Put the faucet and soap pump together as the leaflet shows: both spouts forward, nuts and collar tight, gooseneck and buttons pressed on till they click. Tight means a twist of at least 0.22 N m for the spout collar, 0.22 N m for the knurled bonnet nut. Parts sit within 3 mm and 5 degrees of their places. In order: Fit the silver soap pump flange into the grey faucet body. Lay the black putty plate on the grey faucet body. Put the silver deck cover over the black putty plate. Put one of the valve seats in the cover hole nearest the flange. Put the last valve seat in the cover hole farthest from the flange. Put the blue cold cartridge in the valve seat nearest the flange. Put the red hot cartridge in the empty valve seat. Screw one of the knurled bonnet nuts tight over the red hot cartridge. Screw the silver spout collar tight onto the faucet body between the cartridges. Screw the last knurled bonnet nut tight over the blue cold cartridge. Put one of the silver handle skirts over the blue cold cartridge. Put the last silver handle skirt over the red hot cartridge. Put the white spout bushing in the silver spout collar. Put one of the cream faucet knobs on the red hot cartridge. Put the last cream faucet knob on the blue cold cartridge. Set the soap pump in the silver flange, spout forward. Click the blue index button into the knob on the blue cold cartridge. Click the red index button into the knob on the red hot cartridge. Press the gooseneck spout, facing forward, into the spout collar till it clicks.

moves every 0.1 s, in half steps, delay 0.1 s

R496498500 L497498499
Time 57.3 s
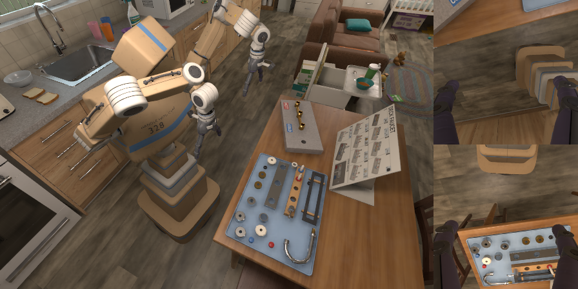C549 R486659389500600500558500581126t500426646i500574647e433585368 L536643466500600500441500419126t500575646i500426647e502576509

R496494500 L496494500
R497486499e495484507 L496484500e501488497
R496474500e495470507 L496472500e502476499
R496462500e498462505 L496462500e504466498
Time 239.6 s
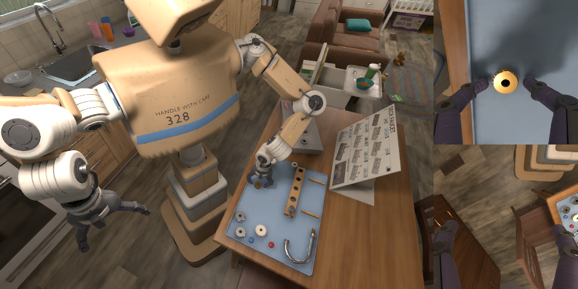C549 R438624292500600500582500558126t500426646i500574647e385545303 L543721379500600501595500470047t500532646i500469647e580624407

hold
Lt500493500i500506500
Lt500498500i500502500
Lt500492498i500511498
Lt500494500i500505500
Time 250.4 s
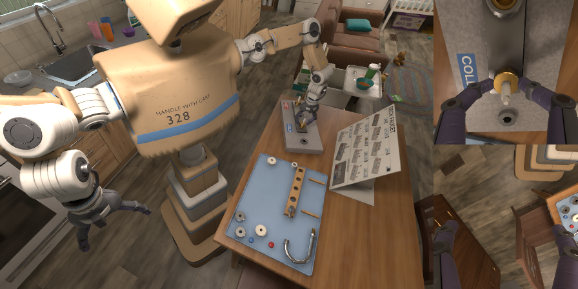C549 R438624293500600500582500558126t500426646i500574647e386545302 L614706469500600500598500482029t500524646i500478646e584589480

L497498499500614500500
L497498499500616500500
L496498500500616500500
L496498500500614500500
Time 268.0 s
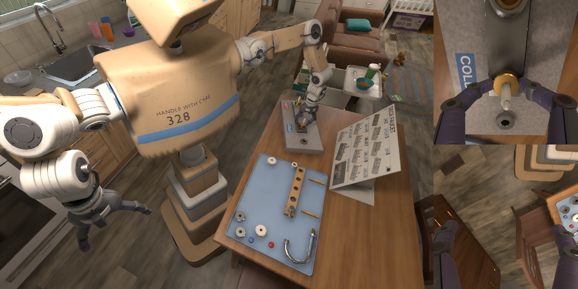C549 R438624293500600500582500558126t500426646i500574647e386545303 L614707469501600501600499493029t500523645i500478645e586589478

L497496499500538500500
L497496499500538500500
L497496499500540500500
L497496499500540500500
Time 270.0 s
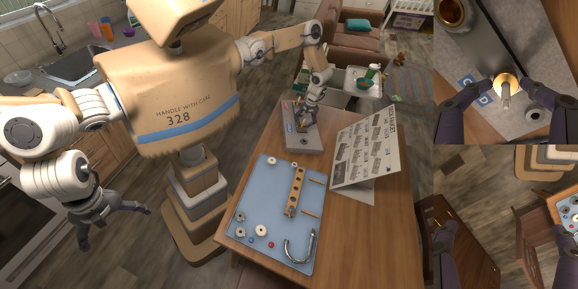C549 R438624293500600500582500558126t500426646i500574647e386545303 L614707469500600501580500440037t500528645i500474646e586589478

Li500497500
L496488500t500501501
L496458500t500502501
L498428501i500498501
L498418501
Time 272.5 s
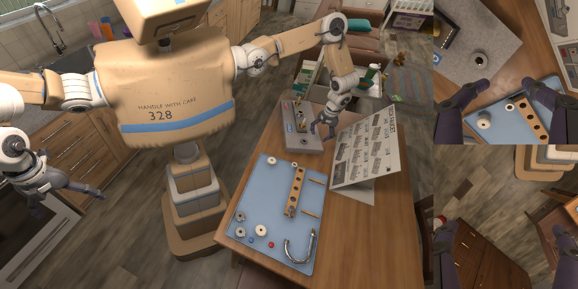C549 R403624307500600500594500534126t500426646i500574647e355545330 L619690429500600501561500421043t500530646i500470647e592574448

L455516457500490500500t500507500i500494500
L434518432500484500500t500506500
L416518414500480500500
L406516406500478500500
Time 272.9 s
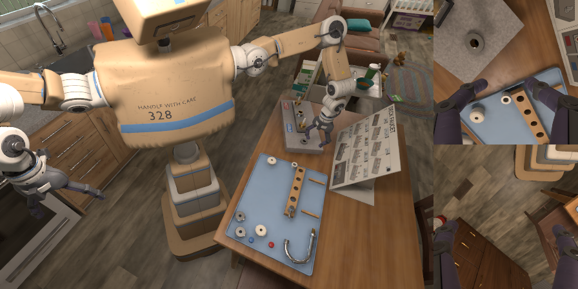C549 R403624307500600500594500534126t500426646i500574647e355545330 L611693421500600501567501426053t500535646i500466647e593578448

L404512402500478500500
L404512402500478500500
L407512405500478500500
L407510405500478500500e494608423
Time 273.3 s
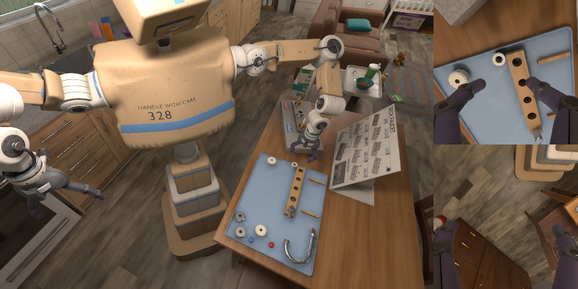C549 R403624307500600500594500534126t500426646i500574647e355545330 L590697399500600500578500438055t500536646i500464647e595595442

L404510402500478500500e488592397
L404510402500478500500e482568375
L406510406502478499500e476544367
L405510404502476499500e465524359
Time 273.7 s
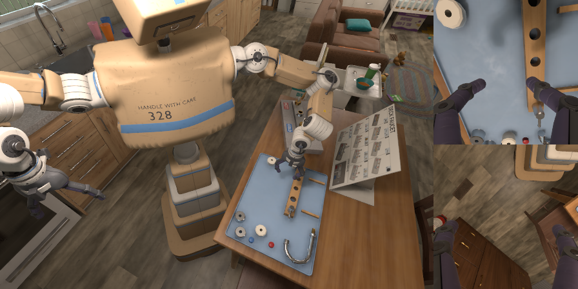C549 R403624307500600500594500534126t500426646i500574647e355545330 L570700377500600500588500452055t500536646i500464647e593614421

L405510404500476500500e454508360
L405512404500478500500e443496363
L405512404500478500500e431484367
L405510404500478500500e418476375
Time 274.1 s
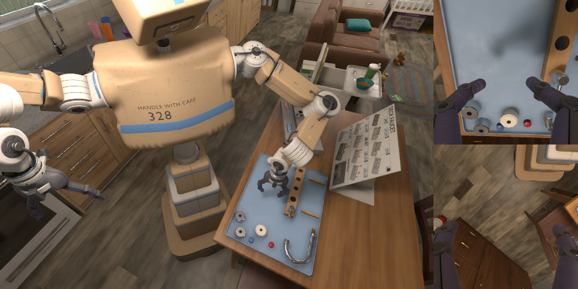C549 R403624306500600500594500534126t500426646i500574647e355545330 L549703356500600501595500468055t500536646i500464647e583617391

L407510405497478499500e405480391
L407514405497478499500e391496408
L413516411498480501500
L432518433498484501500
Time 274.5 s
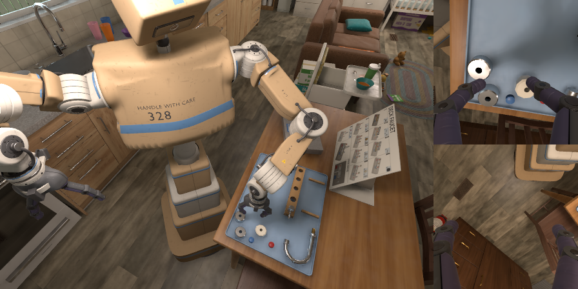C549 R403624306500600500594500534126t500426646i500574647e355545330 L529707334501600501599500484055t500536646i500464647e563614367

L452518456498488501500
L475510481
hold
hold
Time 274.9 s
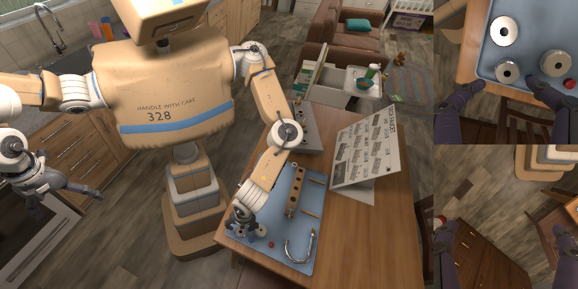C549 R402624306500600500594500534126t500426646i500574647e355545330 L518710322500600501600500493055t500536646i500464647e547616360

L502498504
L501502502
L502518504
L504532505
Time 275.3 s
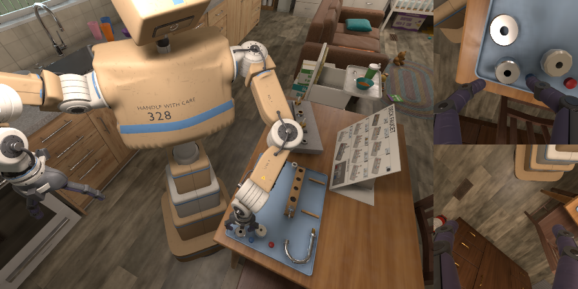C549 R403624306500600500594500534126t500426646i500574647e355545331 L518711322500600500600500493055t500536646i500464647e546616360

L506532504
L504524503
L502520504
L499520503
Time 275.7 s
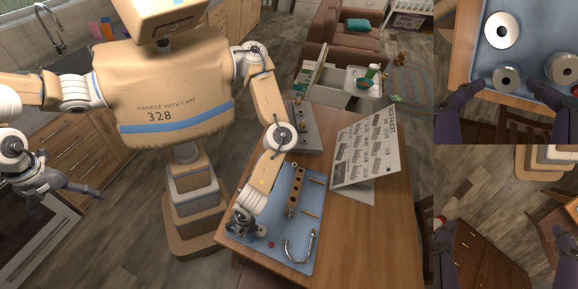C549 R403624306500600500594500534126t500426646i500574647e355545331 L519718323500600501600500493055t500536646i500464647e544620360

L499512503
hold
L502496504497500499500
L502496504t500494500i500506500
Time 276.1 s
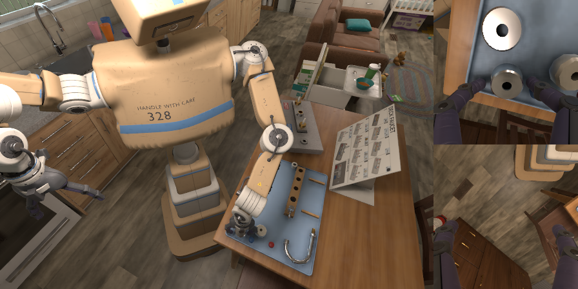C549 R403624306500600500594500534126t500426646i500574647e355545330 L518721322500600501600500493055t500536646i500464647e542621361

Lt500498500i500503500
Lt500492499i500513498
Lt500495500i500505500
Li500505500
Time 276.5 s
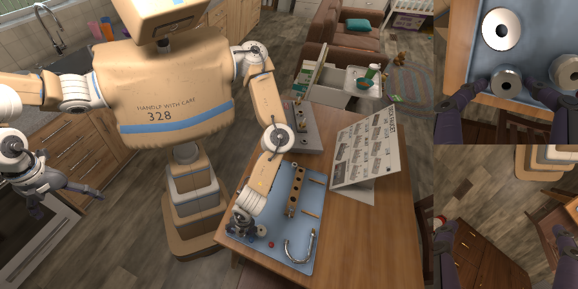C549 R403624306500600500594500534126t500426646i500574647e355545330 L519721323500600500600499493046t500532646i500469647e543621361

Lt500497499i500505499
Lt500490497i500517495
Lt500483495i500527491
Lt500482495i500527490
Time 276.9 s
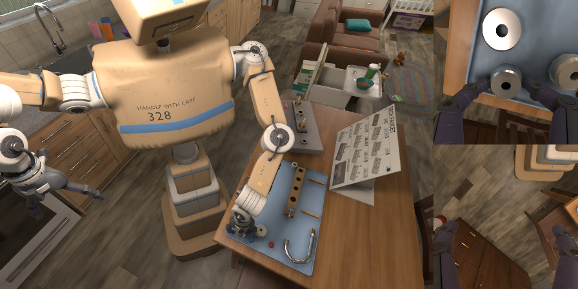C549 R403624306500600500594500534126t500426646i500574647e355545330 L518721323500600500600499493040t500530646i500472646e543621361

Lt500481494i500527490
hold
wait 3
L503498505
hold
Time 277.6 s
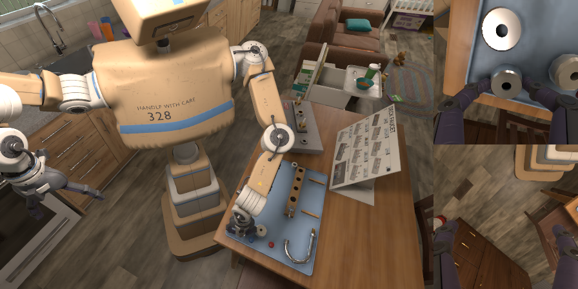C549 R403624306500600500594500534126t500426646i500574647e355545330 L518721323500600500600499493038t500529645i500474646e543621361

hold
hold
L502472504
L506450508
L532452529500504500500
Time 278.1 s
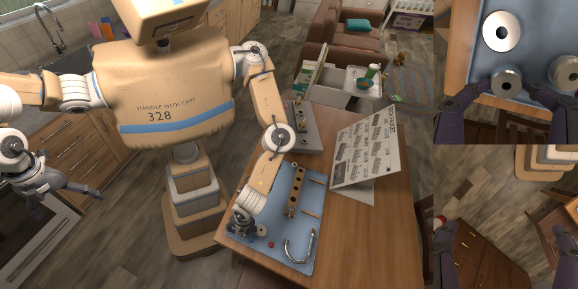C549 R403624306500600500594500534126t500426646i500574647e355545330 L519718323501600499600499493038t500529645i500474646e544620361

L563462552500508500500
L583468571501512502500
L595468585501514502500e607474561
L597470591503514501500e602472573
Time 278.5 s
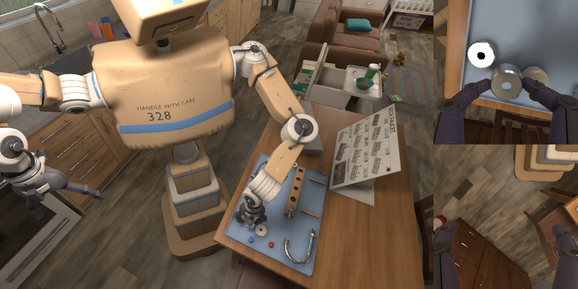C549 R403624306500600500594500534126t500426646i500574647e355545330 L530710332501600499599499488038t500529645i500474646e562616368

L594474594503512501500e593470582
L589476597503512501500
L587476598502514499500
L587478602502514499500
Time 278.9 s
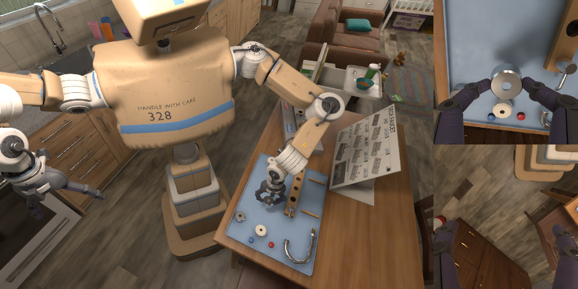C549 R403624306500600500594500534126t500426646i500574647e355546331 L550704352500600499598500478038t500529645i500474646e584609386

L580480601501512502500
L578478607501512502500
L576478606502512499500
L573480609502512499500
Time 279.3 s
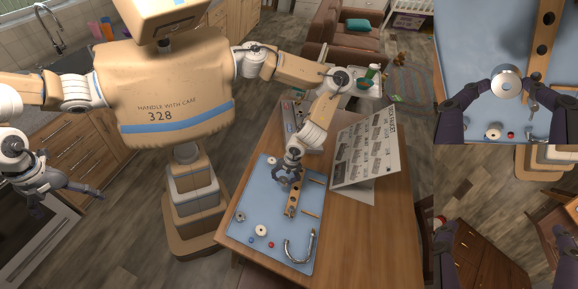C549 R403624307500600500594500534126t500426646i500574647e355545331 L569700375500600499595500468038t500529645i500474646e596602413

L569480611500514500500
L566480613500514500500
L564480614502512499500
L558480616502512499500
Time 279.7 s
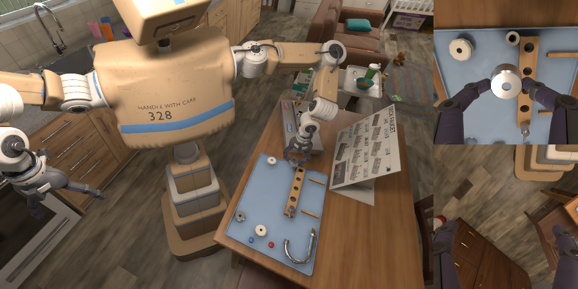C549 R403624307500600500594500534126t500426646i500574647e355545330 L585696399500600499591500459038t500529645i500474646e595593441

L556482620500512500500e459462595
L551482620500514500500
L549482621500514500500
L546482622502514499500
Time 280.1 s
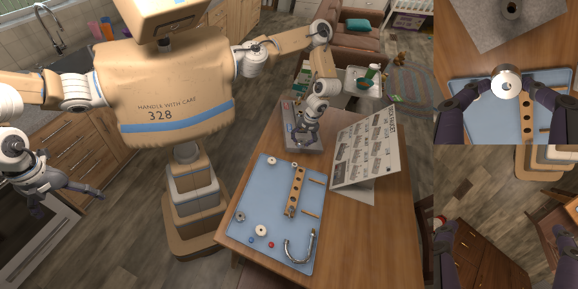C549 R403624307500600500594500534126t500426646i500574647e355545330 L597692425500600499587500451038t500529645i500474646e586584463

L543484626502514499500
L539486621500514500500e467478534
L533488615500512500500e473486526
L522496592501510497500
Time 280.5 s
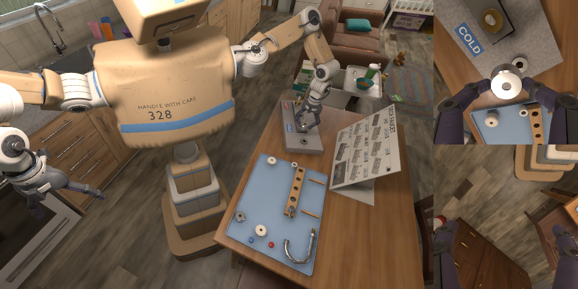C549 R403624307500600500594500534126t500426646i500574647e355545330 L607689452499600500581500442038t500529645i500474646e578577472

L513502565501508497500
L506500535
hold
L498498501
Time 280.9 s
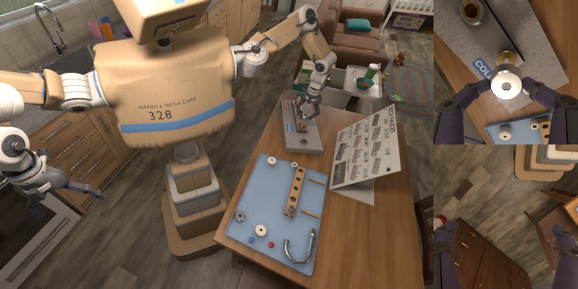C549 R403624307500600500594500534126t500426646i500574647e355545330 L611689467500600500578500437038t500529645i500474646e576576474

hold
L500498500500500500500
L508502507
L513508514498500501500
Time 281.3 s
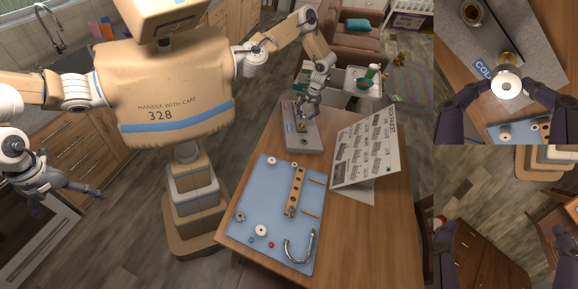C549 R403624307500600500594500534126t500426646i500574647e355545330 L612690467500600500578500437038t500529645i500474646e576576474

L510518511
L503524505
L498528501
L498526501
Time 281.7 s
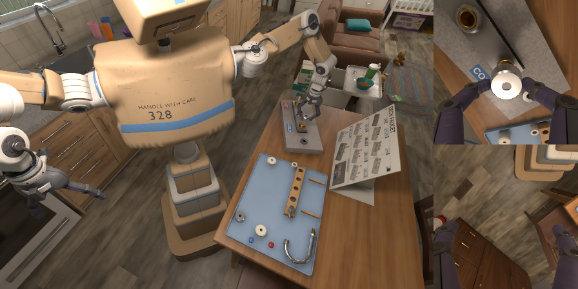C549 R403624307500600500594500534126t500426646i500574647e355545330 L614694469499600499578500437038t500529645i500474646e579580472

L498514501
hold
hold
hold
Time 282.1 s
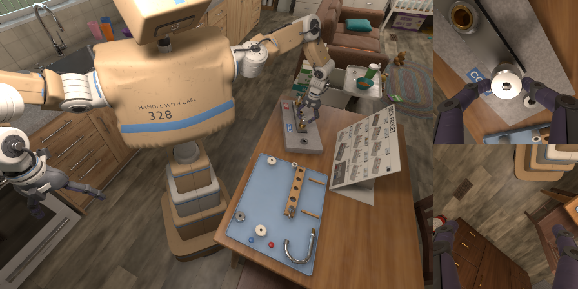C549 R403624307500600500594500534126t500426646i500574647e355545330 L614698469500600499578500437038t500529645i500474646e580583471

hold
hold
L497498499
L495498498
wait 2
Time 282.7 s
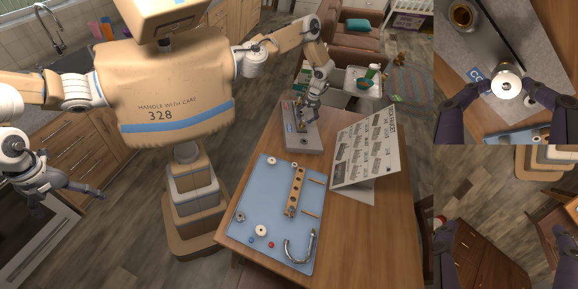C549 R403624307500600500594500534126t500426646i500574647e355545330 L614698468500600499578500437038t500529645i500474646e580583471

L498496501
hold
L498498501
L499502503
L500504504
L499506503
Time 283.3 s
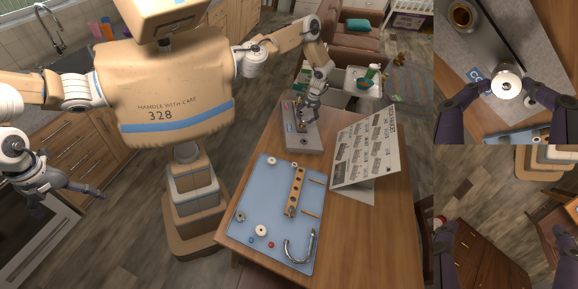C549 R403624307500600500594500534126t500426646i500574647e355545330 L614699468500600499578500437038t500529645i500474646e580583471

L498506501
L496506502
L496506502
L498506501
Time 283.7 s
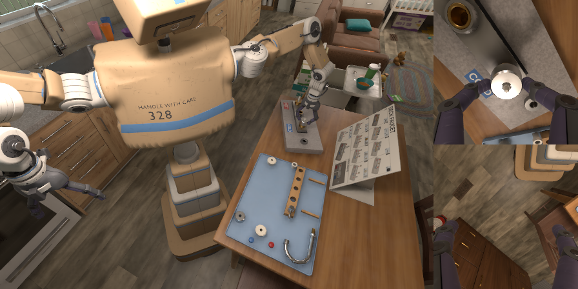C549 R403624307500600500594500534126t500426646i500574647e355545330 L614701469500600499578500437038t500529645i500474646e581584470

L498508501
L498508501
L498506501
L498506501
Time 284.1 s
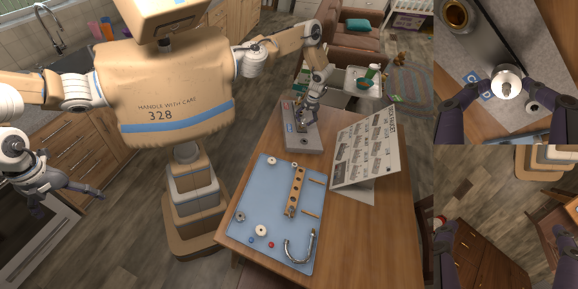C549 R403624307500600500594500534126t500426646i500574647e355545330 L614703469500600499578500437038t500529645i500474646e582586469

L498506501
L498506501
L496506502
L496506502e499512503
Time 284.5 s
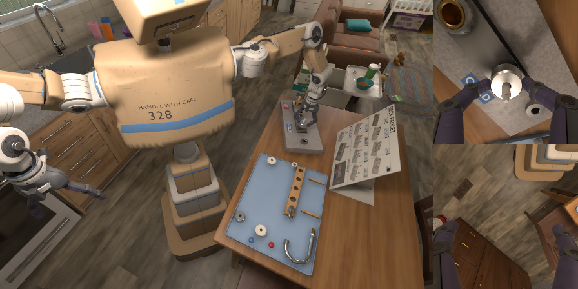C549 R403624307500600500594500534126t500426646i500574647e355545330 L614705469500600499578500437038t500529645i500474646e582587468

L498508501
L498508501
L498504501
hold
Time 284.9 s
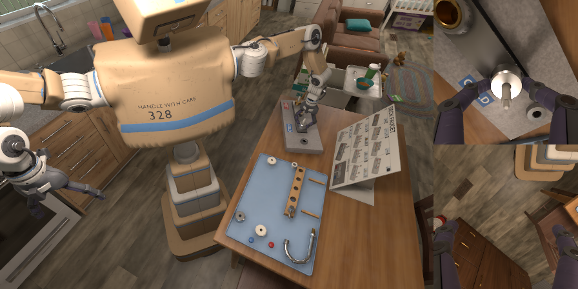C549 R403624307500600500594500534126t500426646i500574647e355545330 L614707469500600499578500437038t500529645i500474646e583590468

L498496501
hold
L498498501
hold
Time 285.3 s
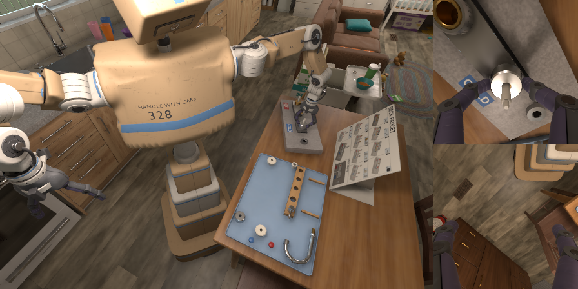C549 R403624307500600500594500534126t500426646i500574647e355545330 L614707469500600499578500437039t500529645i500473646e583590468

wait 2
Lt500490498i500514496
Lt500501500i500501500
Lt500502500i500498500
Lt500504500i500496500
Lt500505500i500494500
Lt500505500i500494500
Lt500502500
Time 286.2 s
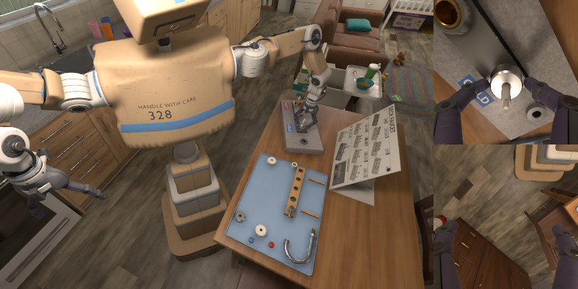C549 R403624307500600500594500534126t500426646i500574647e355545330 L614707469500600499578500437049t500534645i500468646e583590468

hold
L496484500
L496462497
L493454477500504500500t500501501i500499501
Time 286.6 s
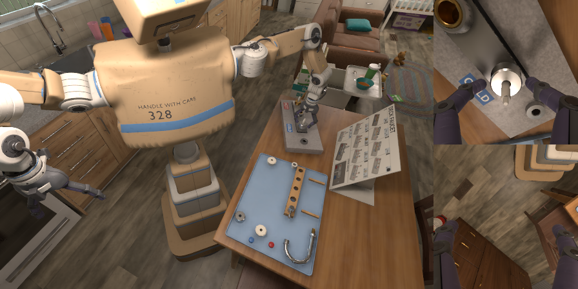C549 R403624307500600500594500534126t500426646i500574647e355545330 L614705468500600499578500437053t500535645i500465646e582589469

L486464440500510500500
L476480405500516500500i500499500
L468490382500520500500
L461494372500522500500e522512472
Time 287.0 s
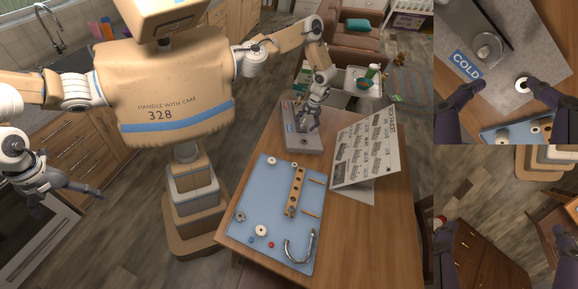C549 R403624307500600500594500534126t500426646i500574647e355545330 L611699453500600500572500430055t500536646i500464647e582583469

L453496371500522500500e526520463
L449498376498520501500e532524451
L443500378498520501500
L437502379500520500500
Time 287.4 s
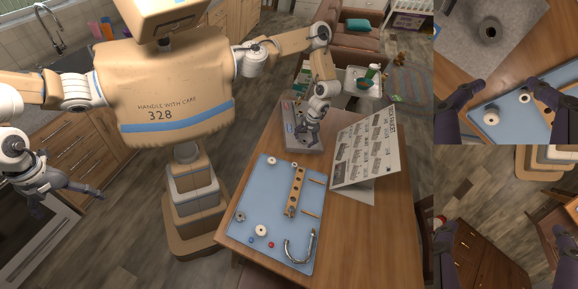C549 R403624307500600500594500534126t500426646i500574647e355545330 L601699425500600499560499420055t500536646i500464646e588586461

L432502382501520502500
L429502385500520500500
L423504386500520500500
L418506391500520500500
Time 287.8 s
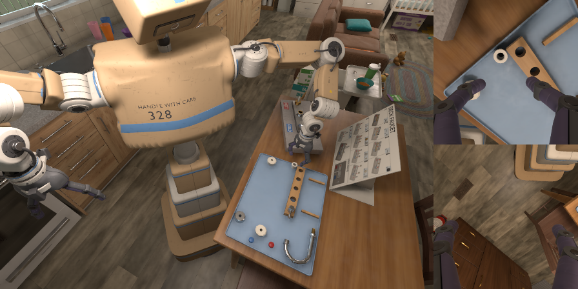C549 R403624306500600500594500534126t500426646i500574647e355545330 L586700399500600500547500412055t500536646i500464646e595593441

L413506393500522500500
L409506400500522500500e488530366
L406506403498520501500e471526363
L405506408500520500500
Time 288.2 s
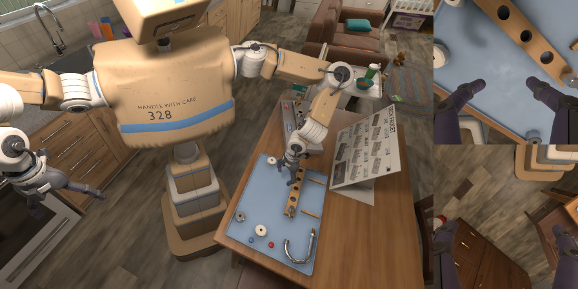C549 R403624306500600500594500534126t500426646i500574647e355545330 L567702375500600500532500405055t500536646i500464646e596601413

L398508409500522500500
L394510414500522500500
L392512419498522501500
L389514422498522501500
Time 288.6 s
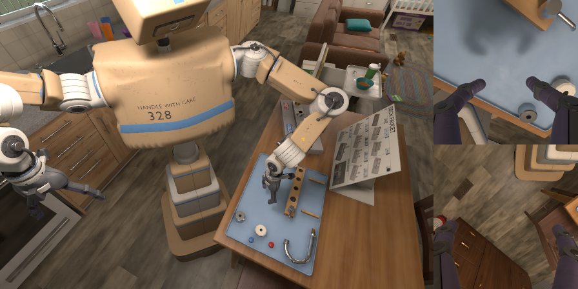C549 R403624306500600500594500534126t500426646i500574647e355545330 L545705355500600500516500401055t500536646i500464646e584607386

L391516431500522500500
L401518441500520500500
L425518461497514499500
L459514480497508499500
